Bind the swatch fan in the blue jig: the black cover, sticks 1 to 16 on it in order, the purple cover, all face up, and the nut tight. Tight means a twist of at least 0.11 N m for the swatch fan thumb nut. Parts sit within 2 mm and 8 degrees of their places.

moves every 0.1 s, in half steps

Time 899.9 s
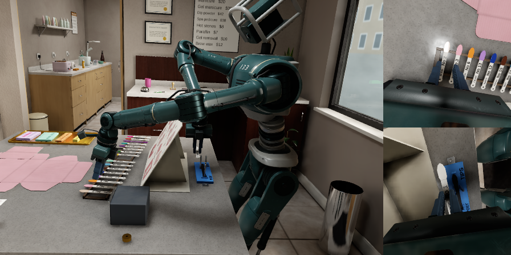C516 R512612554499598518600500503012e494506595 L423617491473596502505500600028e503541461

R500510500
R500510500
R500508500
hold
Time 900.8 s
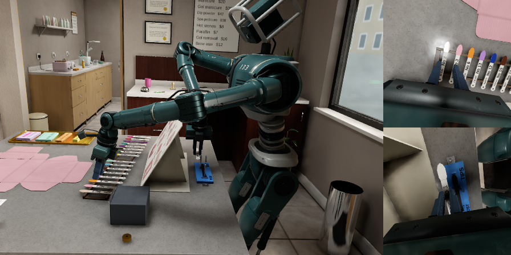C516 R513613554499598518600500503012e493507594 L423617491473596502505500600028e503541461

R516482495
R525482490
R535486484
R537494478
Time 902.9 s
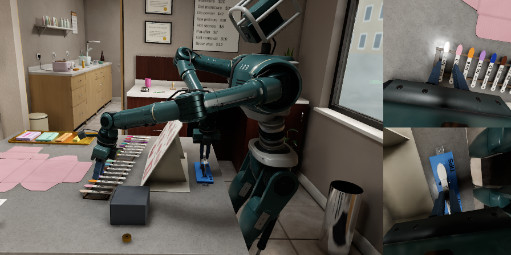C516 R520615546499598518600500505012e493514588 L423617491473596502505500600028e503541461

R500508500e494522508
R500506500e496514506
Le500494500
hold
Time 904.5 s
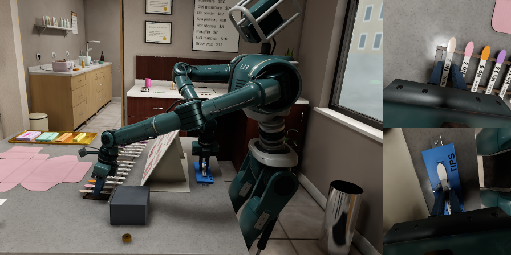C516 R520629546499598518600500505018e492531590 L423632489473596501506500600020e503549465

hold
hold
hold
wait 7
R500496500 L500498500
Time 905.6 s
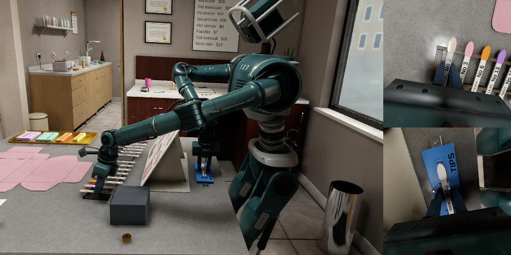C516 R520629546499598518600500505028e492531590 L423632489473596501506500600013e503549465

R500484500 L502484500
R500468500 L502466502500502500500
R500438500 L508436508500506500500
R498412502500498500500 L517408519500508500500
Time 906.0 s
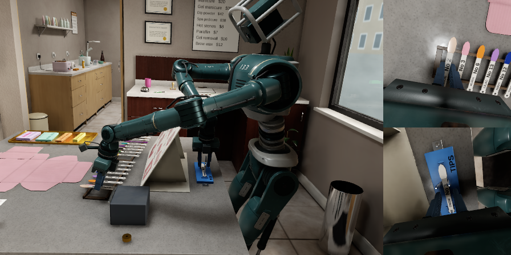C516 R520622546499598518600500505028e491526591 L424625490473596502508501600013e503545462

R499394518502490500500 L528386530500514500500
R500388538504480500500 L538380540500518498500
R497384556506470500500 L543376544500522498500
R496386566506464502500 L543378546500522498500
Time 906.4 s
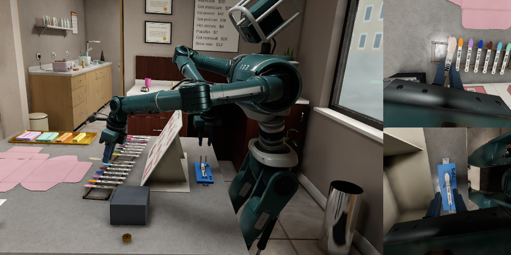C516 R520599553496598519598500518028e492510602 L431600497473596505520501598013e506532453

R496388572506460502500 L541380546500522496500
R493390577506460502500 L543378546500520496500
R483396581506462502500 L543378546500520498500e508436498
R471404586506464502500 L543378546500522498500
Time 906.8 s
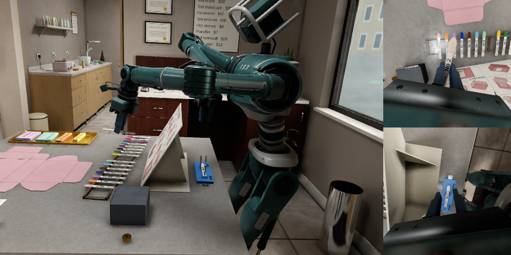C516 R518576569489597520590501544028e499495622 L440575506475596508534501594013e508519450

R454416593504468500500 L545378547500522498500
R438432596504472500500e569502646 L551382551500522498500
R424454597502478500500e572524634 L563396554500524498500
R412470596500484500500e571540616 L580412557500526498500
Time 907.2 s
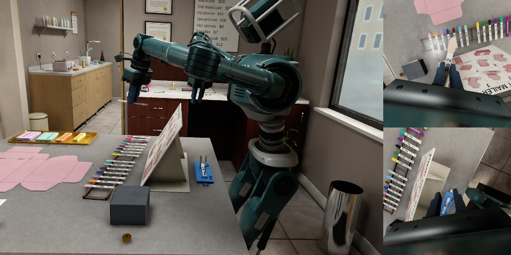C516 R507561588484597519579501562028e513494652 L451550517477597512549500587013e509508452

R405486592500488498500 L598444558500526500500
R399496592500490498500 L612474559502524500500
R397508590500490498500 L618510555502522502500
R397520590500488498500 L617536551502520502500
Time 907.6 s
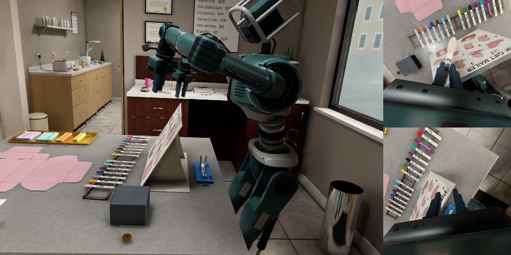C516 R487559607485597516573500568028e524505668 L473544529479596516564501577013e512504451

R399532586500482500500 L615554547502518500500e500506496
R401544584502478502500 L613562545504516500500e496504502
R403560582504474504500 L615564545504516502500
R407572578504470506500e502528508 L615566545504518502500
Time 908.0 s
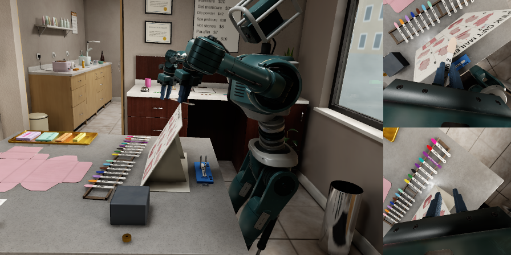C516 R469566623483597514564500576028e528512672 L494554537480596520572501570013e511504452

R412584573504464506500e498526504 L611568545502520500500
R418592567504462508500 L603576546502524500500
R422598563504460508500 L577594543502534500500
R423602559504460508500 L548614539500546498500
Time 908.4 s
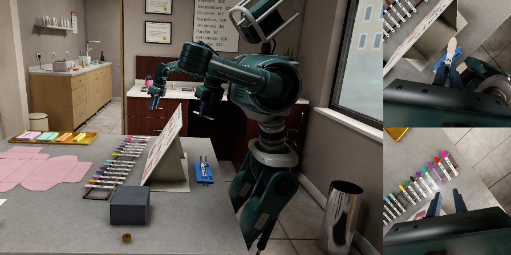C516 R450585639474596511540500592028e526518672 L518572548483595525584501554013e503509463

R425604557503460510500 L514624531498554496500e472578534
R427604556503460510500 L487628523498558498500e485576519
R437598550502464508500 L475620516498554498500
R448590541502470508500 L477606511498544500500
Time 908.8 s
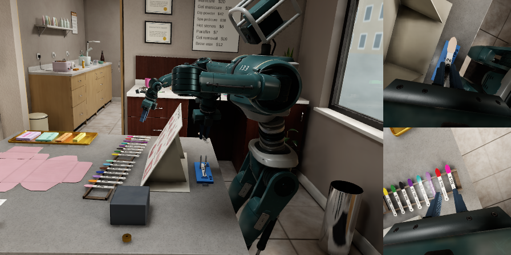C516 R435606650467594504514500599028e520527669 L518598553496596528599499517013e499525469

R470570526500482506500 L484576507498526500500
R489550513 L494550502
R498524504 L498522500500502500500
R500510500
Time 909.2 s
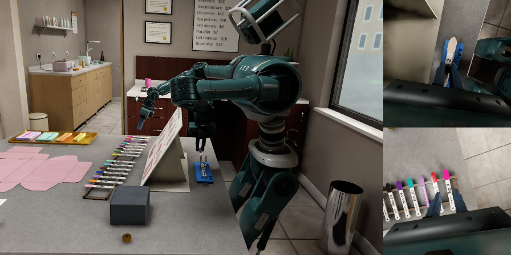C516 R431616653464593502506501600028e517533667 L516610554499596528600500505013e498532470

Re496492496
hold
hold
hold
